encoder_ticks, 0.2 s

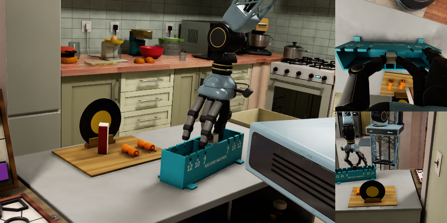R joints 25 44 30 110 -31 35 -94, 682 -10 128, -1 5 -100, -47 88 5, 22, tips 0 -23 175, 30 94 176, 0 21 178, -30 94 176. Torso joints 624. Camera -338 605 486, 88 -40 -25, -40 -92 7
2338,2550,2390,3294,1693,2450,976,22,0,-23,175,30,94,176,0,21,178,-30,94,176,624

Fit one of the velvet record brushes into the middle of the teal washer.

2330,2562,2380,3294,1684,2435,982,7,0,-3,167,30,94,176,0,-9,163,-30,94,176,624
